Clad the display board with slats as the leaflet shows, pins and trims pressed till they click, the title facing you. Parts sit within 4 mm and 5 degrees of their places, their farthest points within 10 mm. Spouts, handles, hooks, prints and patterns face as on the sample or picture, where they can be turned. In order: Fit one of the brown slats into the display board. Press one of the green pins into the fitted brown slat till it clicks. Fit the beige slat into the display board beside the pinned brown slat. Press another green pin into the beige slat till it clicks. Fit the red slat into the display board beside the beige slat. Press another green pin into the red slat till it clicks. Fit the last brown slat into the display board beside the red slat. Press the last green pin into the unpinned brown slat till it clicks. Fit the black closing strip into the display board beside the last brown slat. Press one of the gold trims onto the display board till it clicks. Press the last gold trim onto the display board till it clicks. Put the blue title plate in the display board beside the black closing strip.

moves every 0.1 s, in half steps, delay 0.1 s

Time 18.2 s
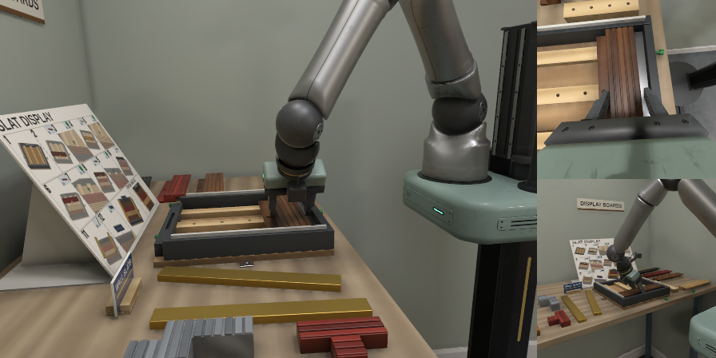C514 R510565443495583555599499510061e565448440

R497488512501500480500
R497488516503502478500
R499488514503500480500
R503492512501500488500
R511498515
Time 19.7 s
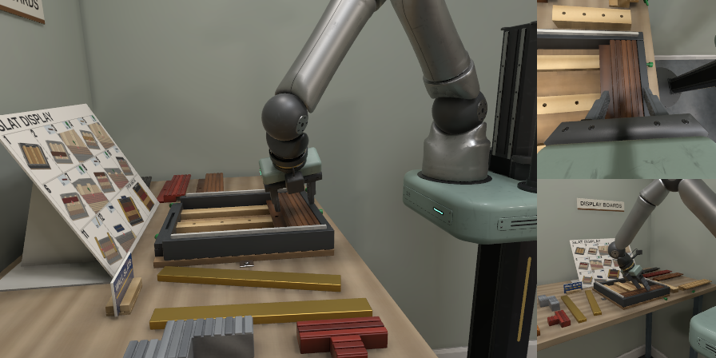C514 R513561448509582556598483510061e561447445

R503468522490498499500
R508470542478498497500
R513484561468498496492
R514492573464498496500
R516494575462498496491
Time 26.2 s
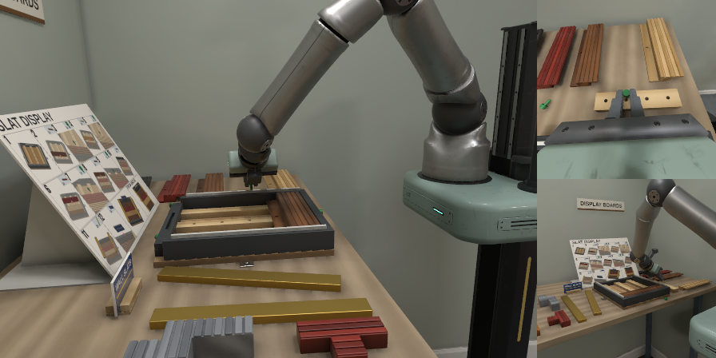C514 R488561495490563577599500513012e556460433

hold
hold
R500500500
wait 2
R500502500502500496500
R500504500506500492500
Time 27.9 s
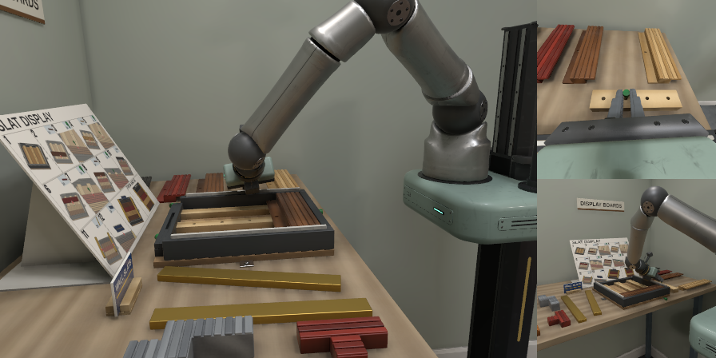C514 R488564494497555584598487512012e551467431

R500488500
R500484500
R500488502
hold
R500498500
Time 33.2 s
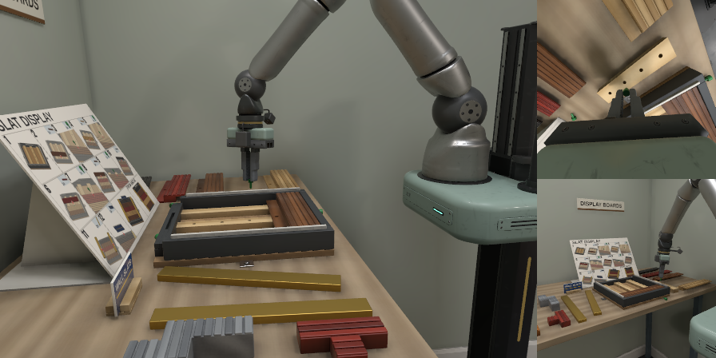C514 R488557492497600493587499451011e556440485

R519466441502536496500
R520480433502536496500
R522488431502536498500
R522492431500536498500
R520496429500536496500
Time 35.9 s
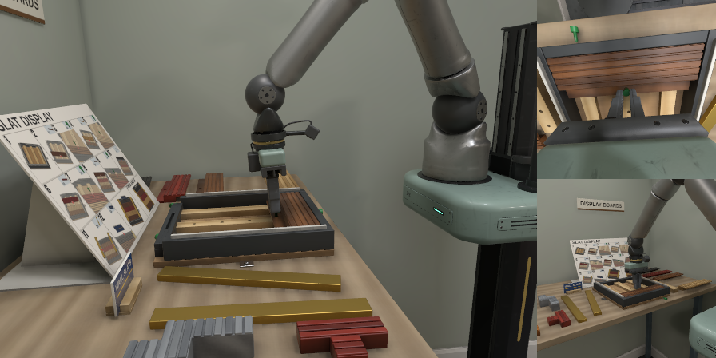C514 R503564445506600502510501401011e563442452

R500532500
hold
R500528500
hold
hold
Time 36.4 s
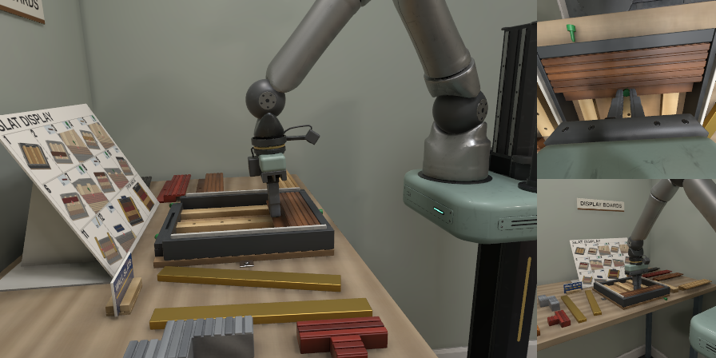C514 R503566445505600502510501401012e562443452

hold
R500528500
hold
R500526500
R500514500
R500502500
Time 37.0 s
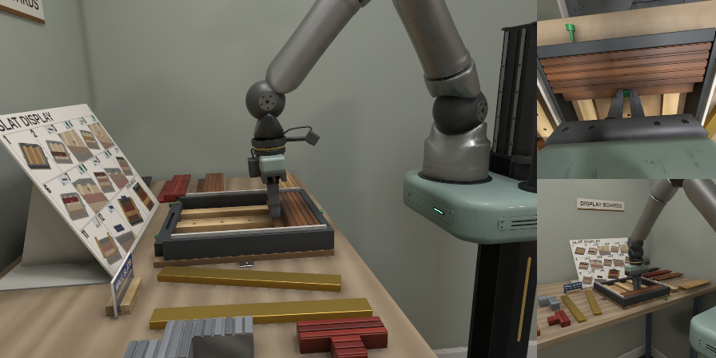C514 R503566445505600502510501401012e562443452

R500498500
R500496500
hold
hold
R500496500500500500510
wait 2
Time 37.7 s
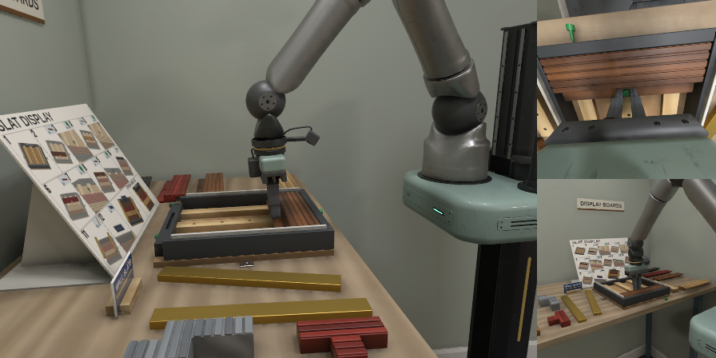C514 R502566444505600502510502401022e563443452

hold
hold
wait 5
R500482504502496500500
R501464514502492498500
R504462534504482494500
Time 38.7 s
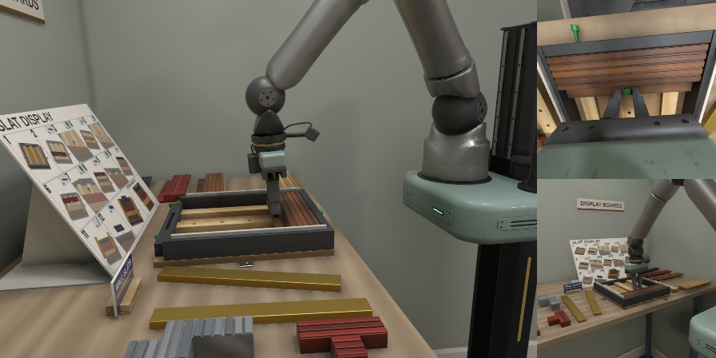C514 R503563445505600503512502401022e564442452

R505472556508472492503
R504482568510466493500
R506490572508466492508
R506494574508466492500
R508494575510466493507
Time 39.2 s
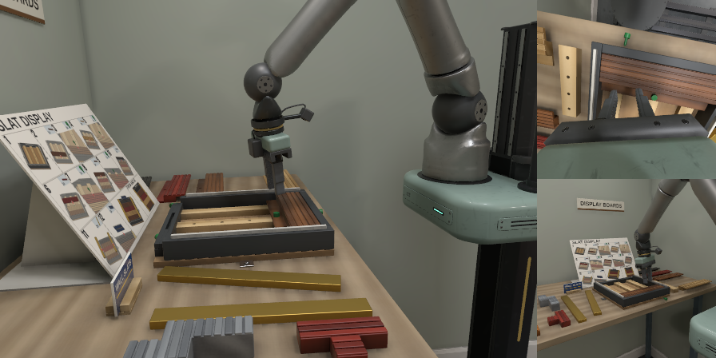C514 R504557462510599512540507408033e565439459

R508496575511466491500
R506498574511466491508
R506500574510466493500
R508500575510466493507e499498510
R506500576510466493500
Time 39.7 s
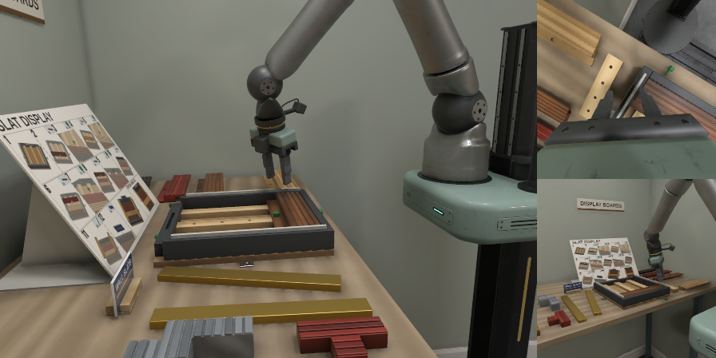C514 R506556483511596525568511427055e565437464

R506500574510466493508
R506500574510466493500
R506500574508466492508
R508502575508466492500
R506502574510466493504
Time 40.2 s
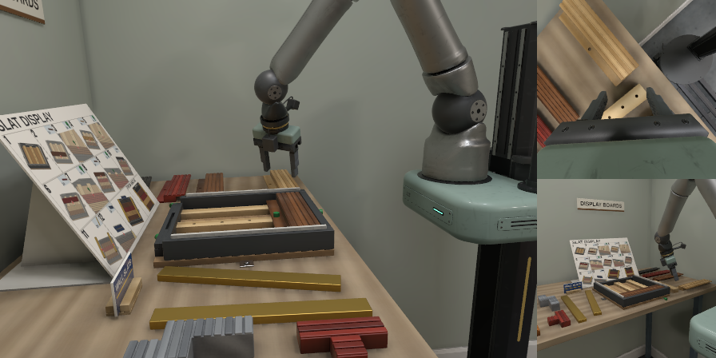C514 R508556504508593537589510455071e564437469

R506504572510466493500
R506504574510466493500
R508506575510466493500
R506508572510466493500
R506514570510468493500
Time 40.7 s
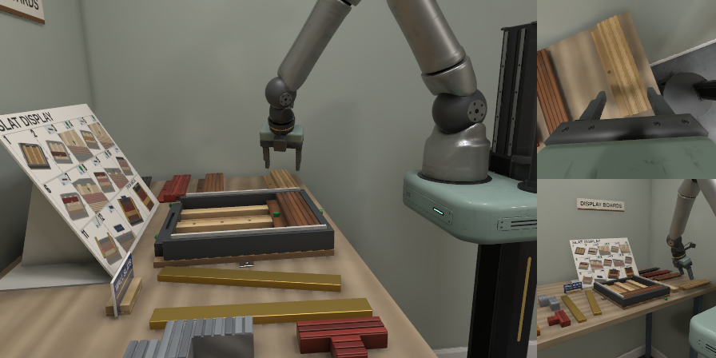C514 R510558524501588547599506487075e563436474

R505518564508470492500
R504520544506476494500
R503518528504484496500
R501510514504490498500
R502504506502496500500
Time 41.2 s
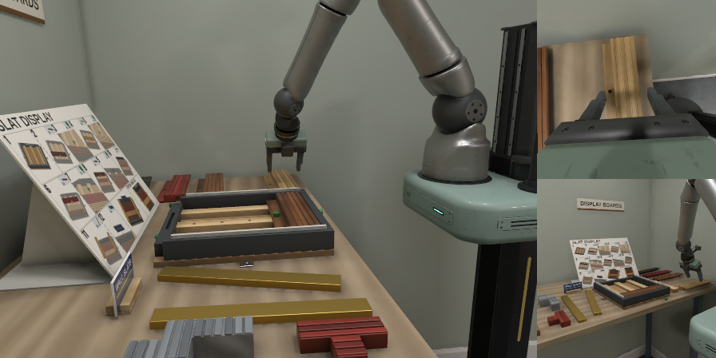C514 R511562537495586552600500510075e558439477

R500502502
hold
hold
hold
hold
R500520498
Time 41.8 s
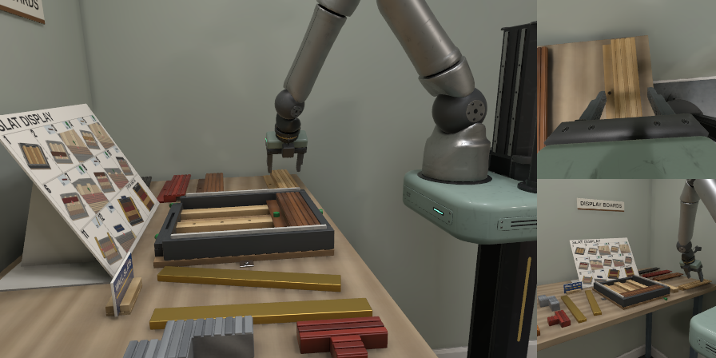C514 R511563538494585552599500511075e558440476

R502540498500498500500
R500540498
R500530500
R500516502
hold
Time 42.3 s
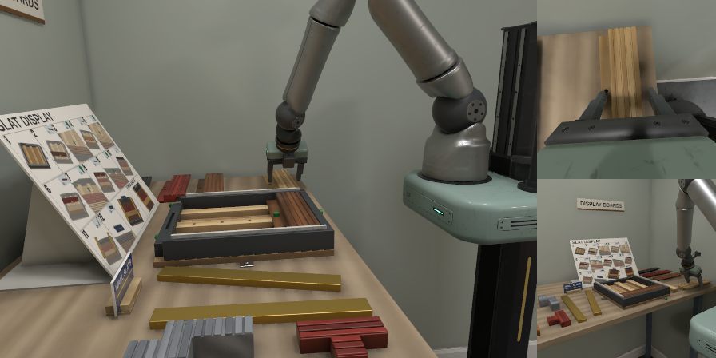C514 R511570538494585552599500512075e551445473

hold
R500500500500500500460
R500500500500500498460
R500500500500500498460
R500500500500500500490
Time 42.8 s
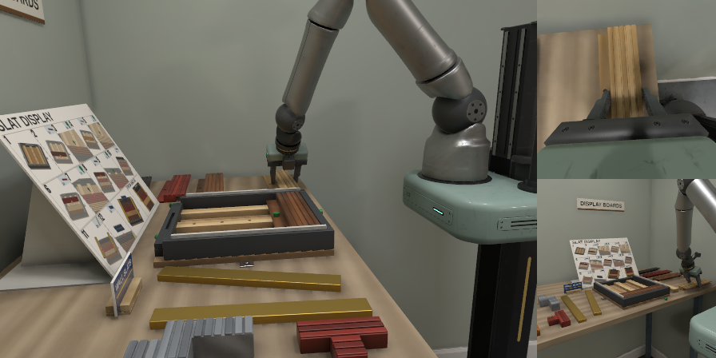C514 R511571538494585552599500512055e551446473

R500500500500500500490
R500500500500500500490
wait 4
R500472494e522482499
R499446484
R494436458
R488440433
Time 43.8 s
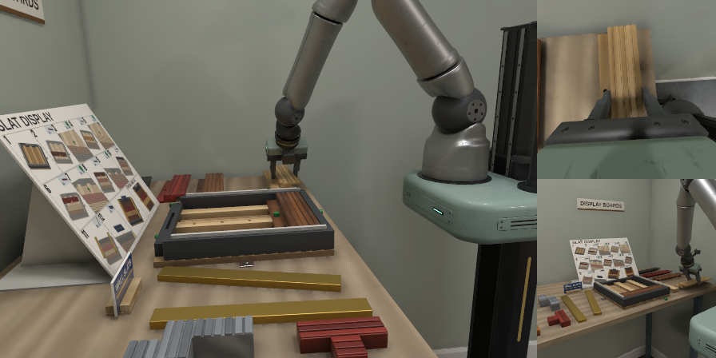C514 R511565536494585552599500512055e556441474

R487452413
R487468403500502500500
R483480397
R484486395
R484490395
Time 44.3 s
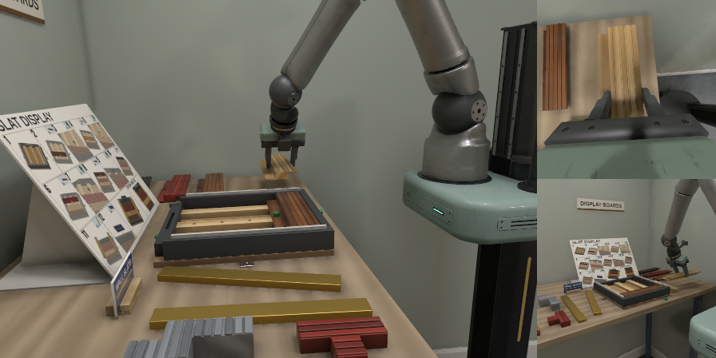C514 R507554512495585552599500511055e567435468

R483494397
R484496395
R484496395
R484498395
R484500395
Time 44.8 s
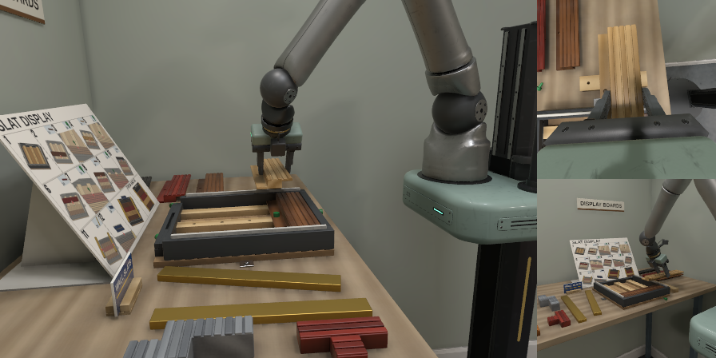C514 R503552483495585552599500511055e568437459

R483502397e492522454
R485502397e493526452
R485504399
R485506405
R488510425
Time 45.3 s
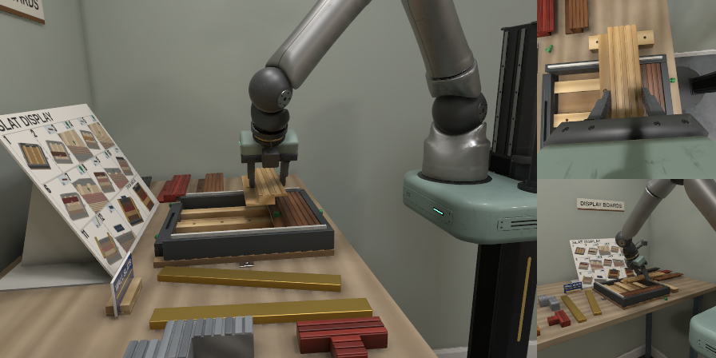C514 R498552454495585552599500511055e566443447

R493510450
R495506474
R499502488
hold
R500500500
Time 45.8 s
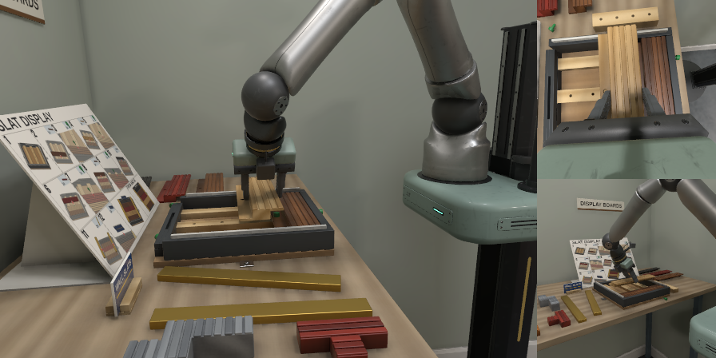C514 R496555442495585552599500511055e564448441

hold
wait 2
R498508502500502500500
R496518502
R496528500
R498532500
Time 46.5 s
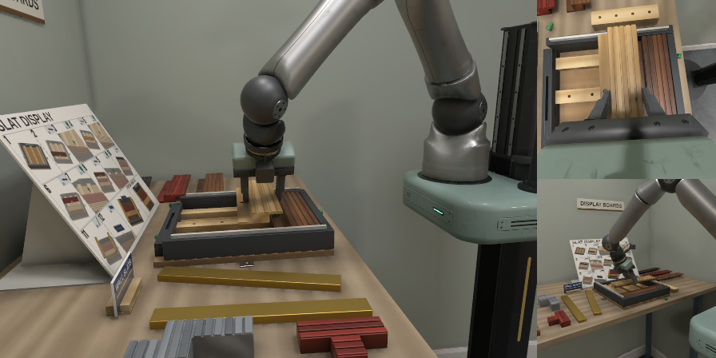C514 R496557442495585552599500510055e563449440

R500534500
R500532500500500500510
R500518500500500500506
R500504500
hold
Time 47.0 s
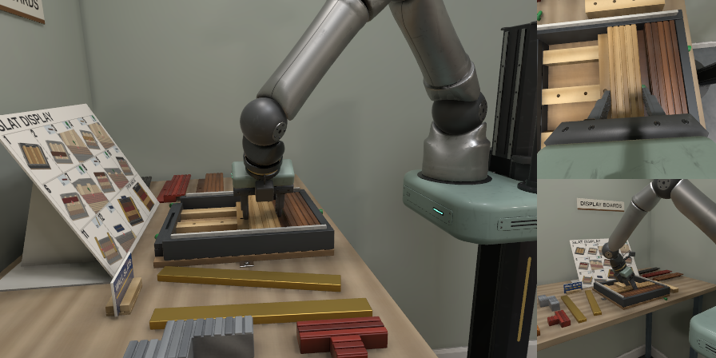C514 R496565442495585552600500510055e560453438

hold
hold
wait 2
R500494506503500490500
R497488512503500480500
R497488514501500478500
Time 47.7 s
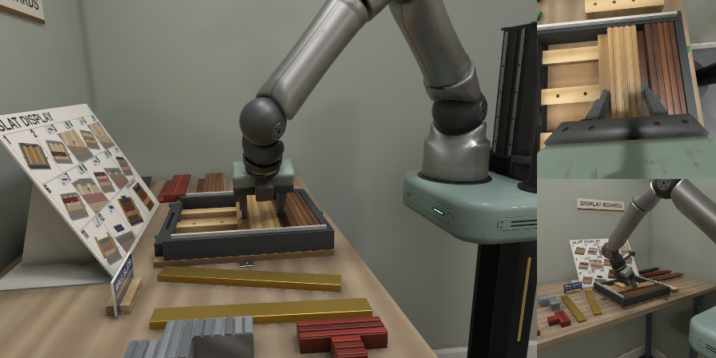C514 R496564442498585553599497510061e559453438

R499488514501500480500
R505492514501500488500
R511498513
R520500509
R520500505
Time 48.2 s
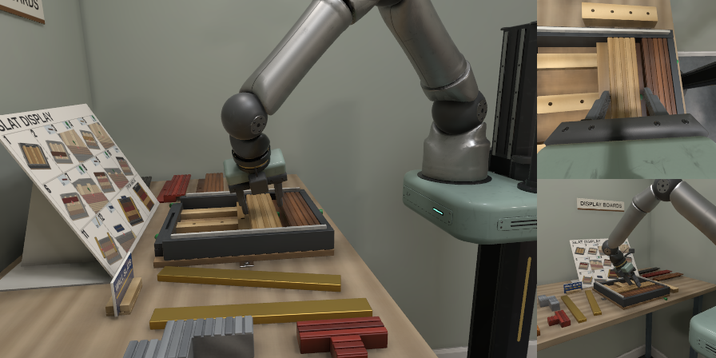C514 R497562446509584553598483510061e555454442

R514500501
hold
R496500500
R492498500
hold
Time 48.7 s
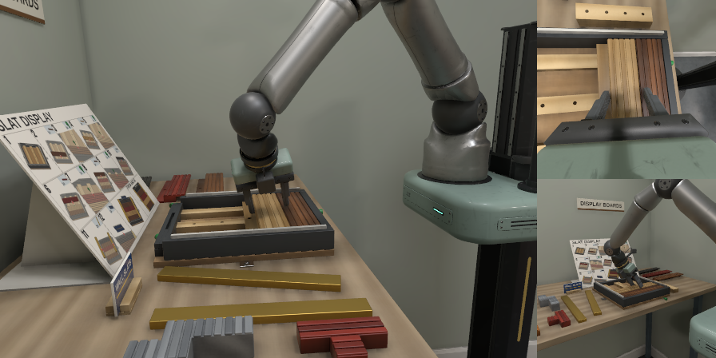C514 R499562447509584553598483510061e556453442

hold
hold
R502484502500504500500
R506470504498510502500
R512474509496520508500
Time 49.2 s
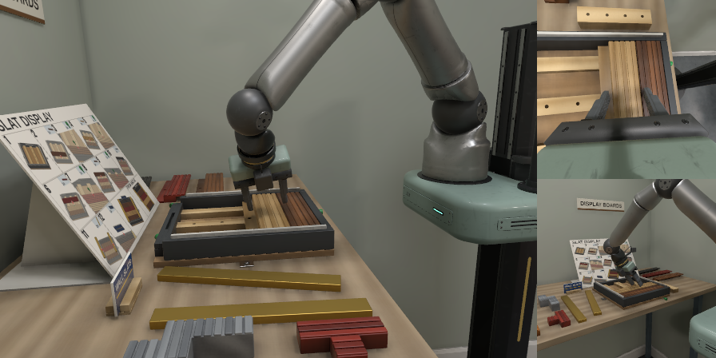C514 R499559447510584553598483508061e557452443

R519484513495530510497
R523490515493534510500
R525494519493534512496
R523496519493534512500
R525498517493534512494e517482511
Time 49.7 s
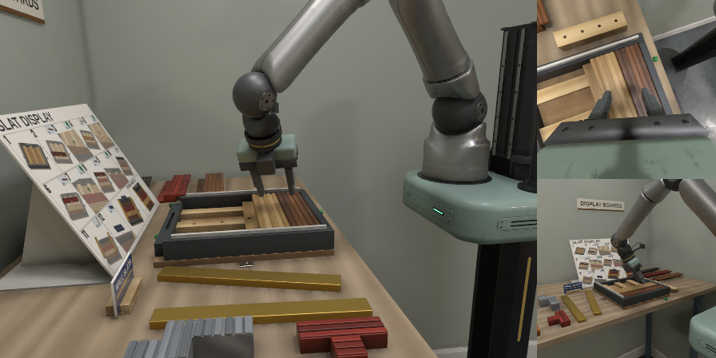C514 R505556451515588544598493480055e561446447

R525500517493534512500
R527500515493534510495
R525500517493534510500
R525500519493532512495
R525500519493532512500
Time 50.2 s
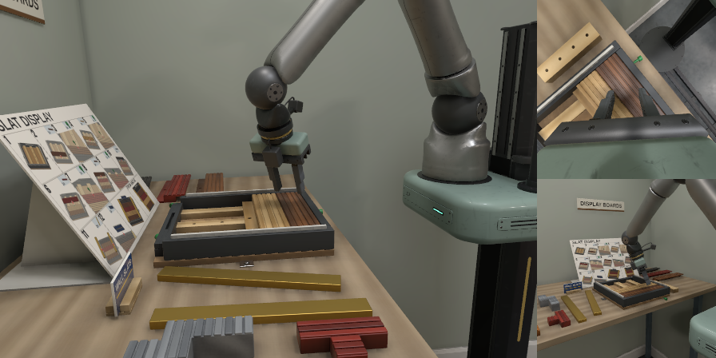C514 R512556456518593533586501450039e566441452

R525500517491534512494
R525502517493534512500
R527502517493534510495
R525502517493534510500
R525504519493534512495
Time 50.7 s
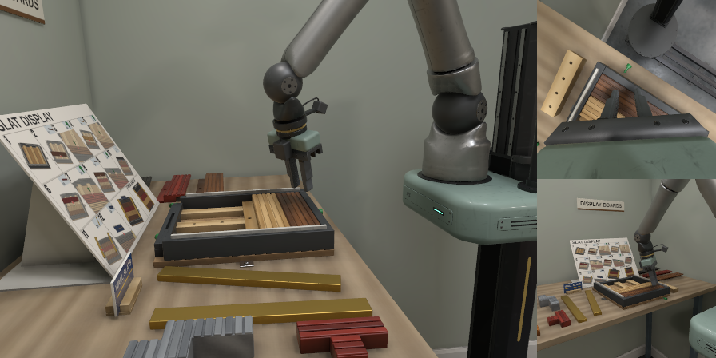C514 R519556461517596521565505424028e571436458

R525504517493534512500
R525506515493534512500
R525510517493532512500
R523512517493534510500
R521514515491534510500
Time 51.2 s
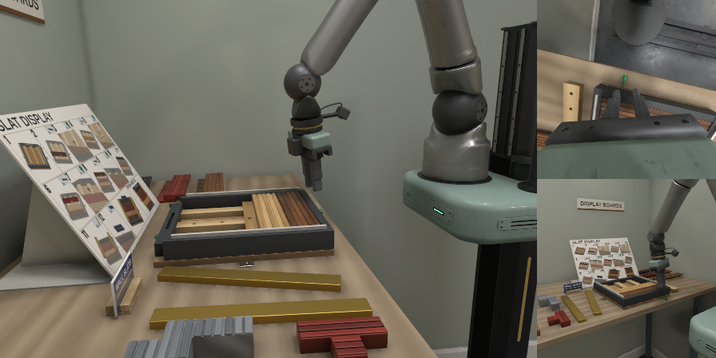C514 R526558466511599510537505407023e578431464

R517518513493532512500
R513522511493532512500
R510524507493532510500
R506520504496524508500
R504514502498516506500
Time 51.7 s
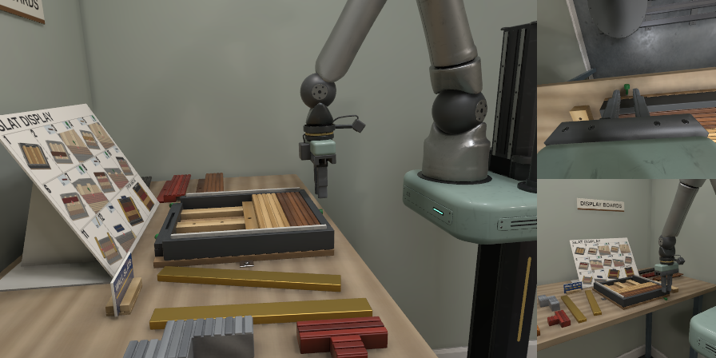C514 R530564469503600501506501400023e579430467

R500508500498510504500
R500504500
hold
hold
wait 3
R500522498
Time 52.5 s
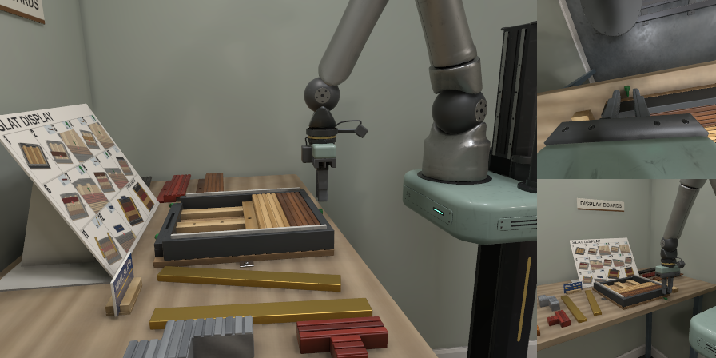C514 R530565469500600500500500400023e578430467

R502542498
R500544498
R500532500
R500516500
hold
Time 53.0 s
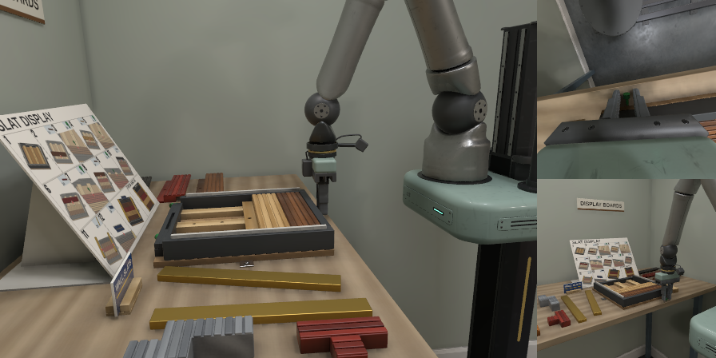C514 R530574468500600500500500400023e570434465

hold
R500500500500500500478
hold
hold
hold
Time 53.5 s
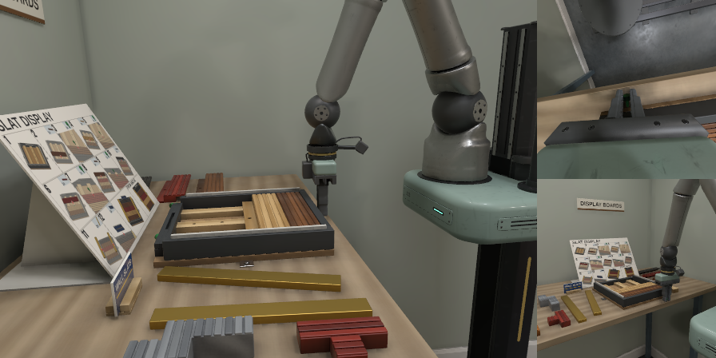C514 R530574468500600500500500400012e570434465

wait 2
R500482500496506498500
R500462500492512494500
R498450502487518489500
R494448502481522485500
R492446504479524483500e515490525
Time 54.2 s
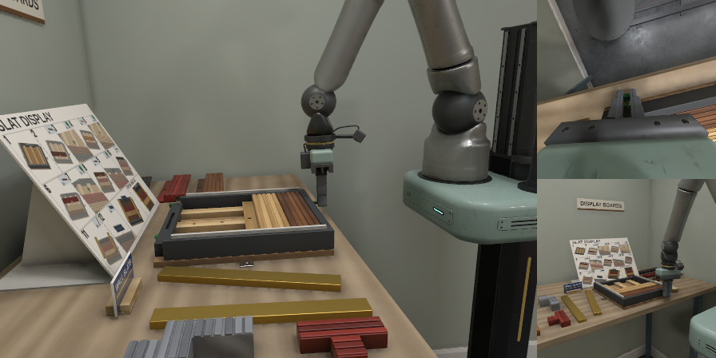C514 R530567468504600494492494400012e574431469

R492446504479526483500
R486448505479526483500
R480450509479526483500
R475454511479526483500
R471458513479526483500
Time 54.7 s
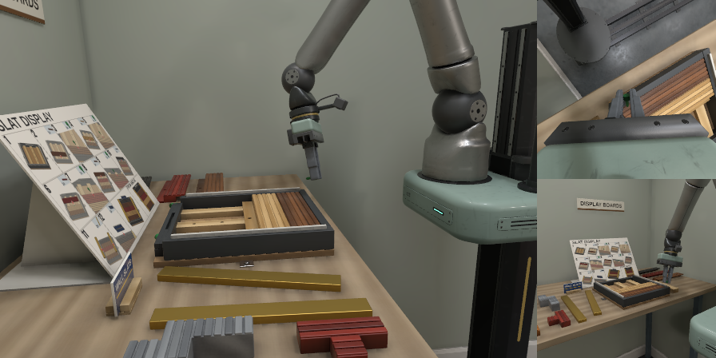C514 R526552470516595472466478409012e577430475

R463464514479526485500
R457468516481526485500
R455474520481526483500
R453482520479526483500
R451488519479526485500
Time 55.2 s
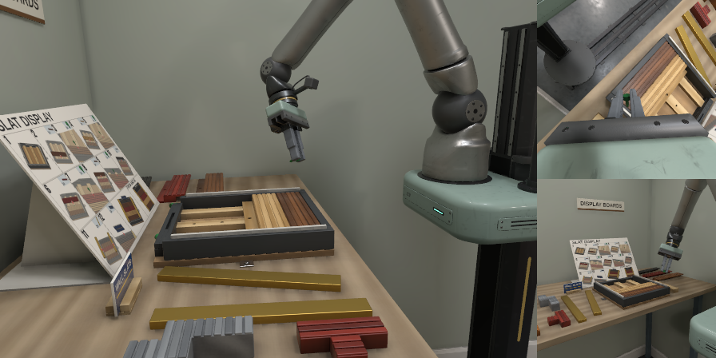C514 R516542474520584450440470426012e568433479

R451490521479526485500
R451492521479526483500
R449496521479526483500
R449500519479526485500
R449504521479526485500
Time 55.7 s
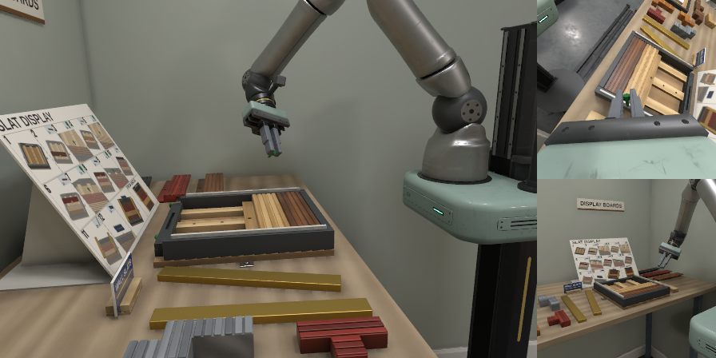C514 R502540480517568429419469450012e553443486

R449506521479526485500
R451510519479526485500
R451514519481526485500e461546526
R453518520481526483500
R457526518479526483500
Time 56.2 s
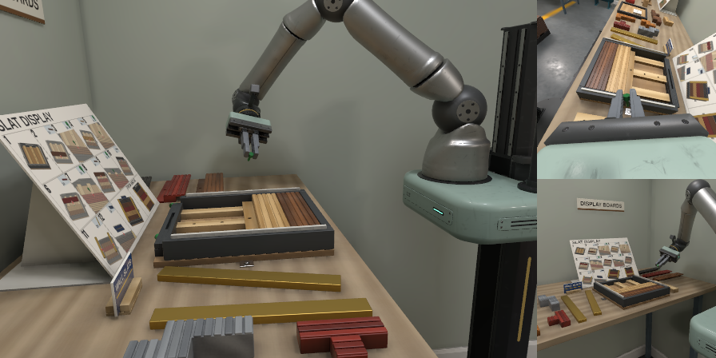C514 R488542486507551414406475477012e541455494

R461532518479528485500
R465540514479528485500
R473544511479526485500
R482548507481526485500
R488548505483524485500
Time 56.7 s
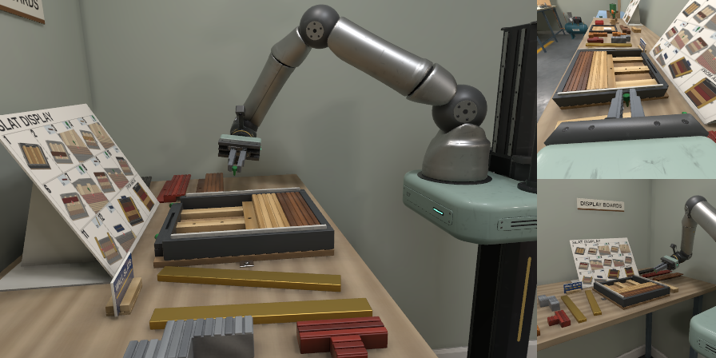C514 R478551490491533406401489506012e532469504

R494540502487520487500
R498528502490514491500
R500514500494506496500
R498506500498502498500
hold
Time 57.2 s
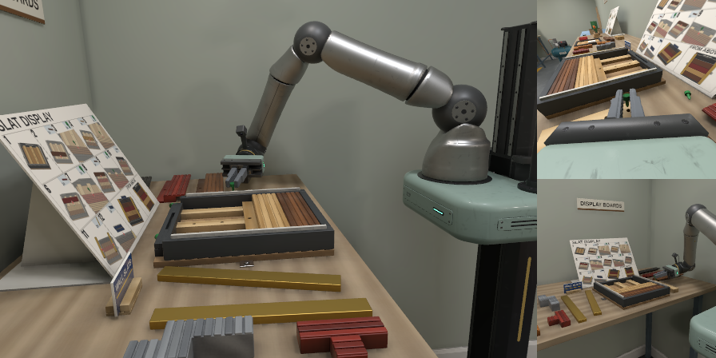C514 R476561491479523405402500522012e529476508

hold
hold
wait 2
R500508498498500502500
R500516498
R502522502
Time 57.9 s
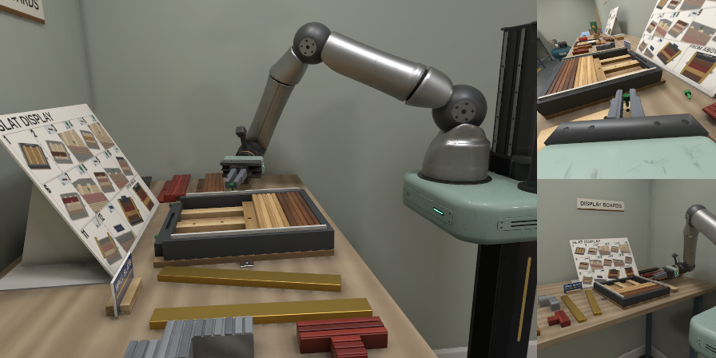C514 R476561490479522405402500522012e529477509

R502522504e492516500
R502516504e494512498
hold
hold
hold
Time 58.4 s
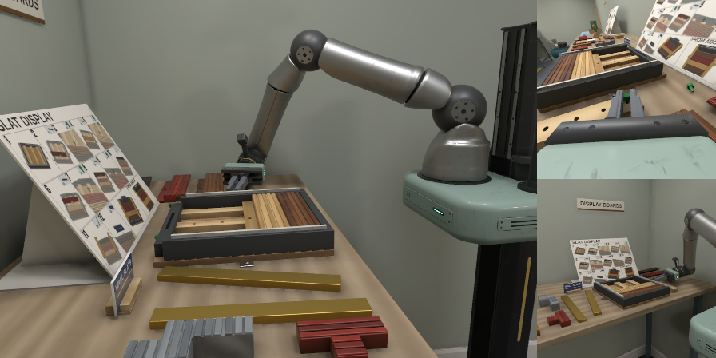C514 R476566491478522405402500522012e528480509

hold
hold
R500498500
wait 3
R500500500508498498509
R500502500518496495500
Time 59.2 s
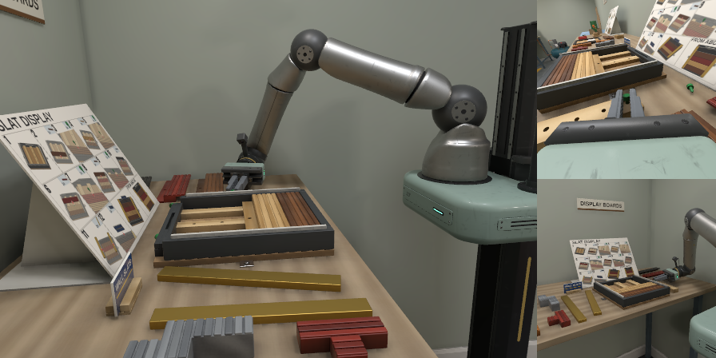C514 R476566491479523405402500522012e528480509

R502504502528492493500
R502504504534490494509
R502502504534490496500
R502502504534490496509
R502502502536490496500
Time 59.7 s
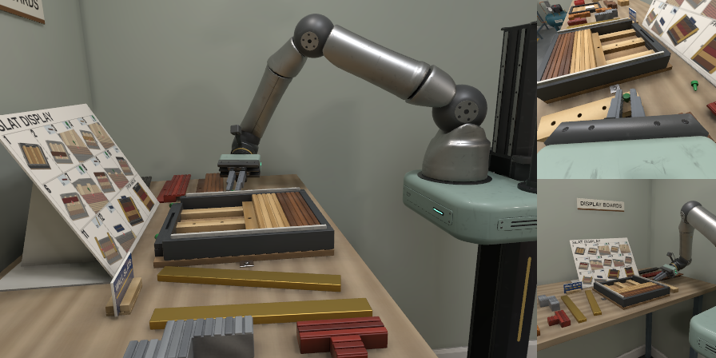C514 R476566491488549414401500514013e529473500

R500502500536488496500
R500502500536488496500e507478444
R500502500536490498500
R502502500536490500500
R502502500534490500500
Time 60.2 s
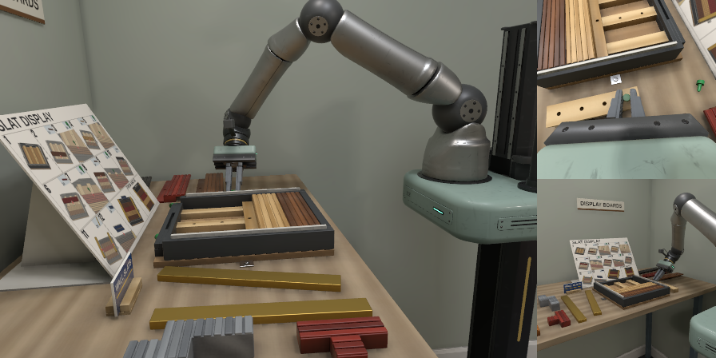C514 R477567491497576435400500503013e532466487

R500502502536490500500
R500504502536490500500
R500504504534490500500
R500504504532490502500
R500502504528492501500e513498453
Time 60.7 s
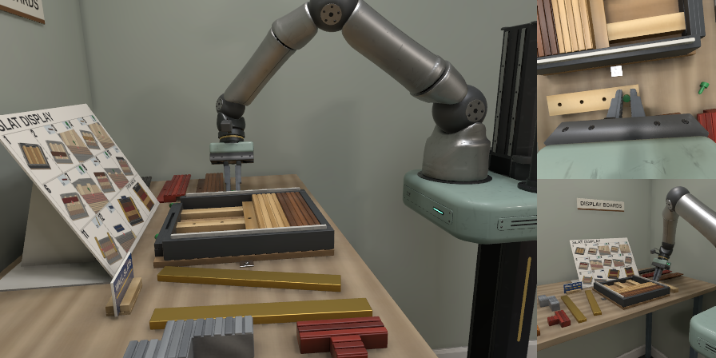C514 R477568492502593464400500493013e536461473

R500500506520494501500
R499502510510496501500
R499500514
hold
hold
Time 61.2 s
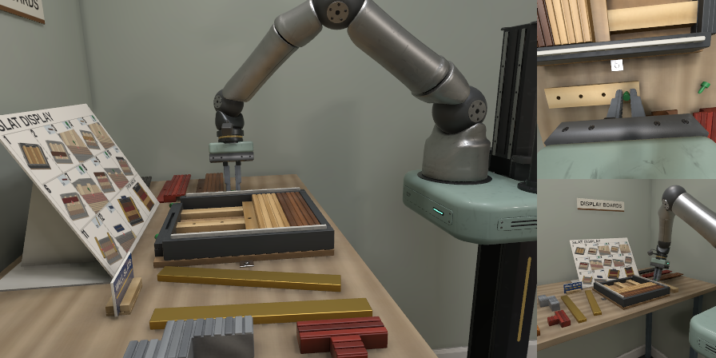C514 R477568494503597475401500489013e538461466

hold
R500500504500500500490
hold
hold
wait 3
R500480504
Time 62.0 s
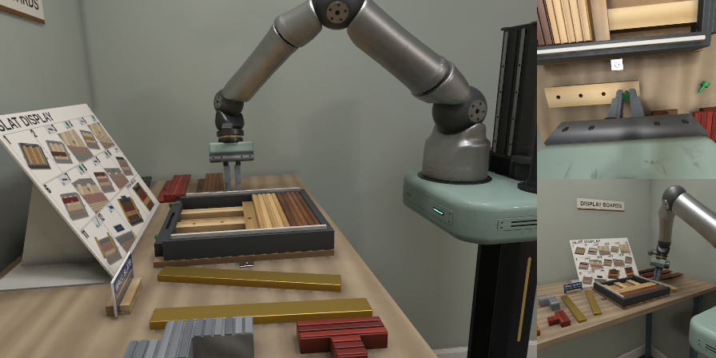C514 R477568494503597475401500489012e538461466

R500460502502494502500
R500452494502482504500
R503456486502474502500
R505462478504468504500
R508466470504466504500
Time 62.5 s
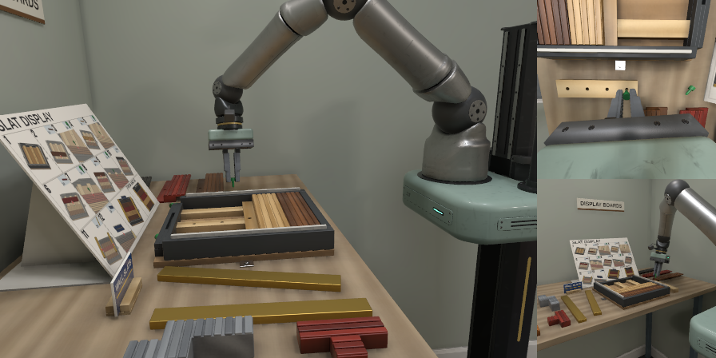C514 R477559493503597477403498478012e542456466

R508474460504464504500
R508482456504464504500e523484477
R512486455504466504500e523486475
R510490454504466504500e523486479
R510492454504466504500e521486481
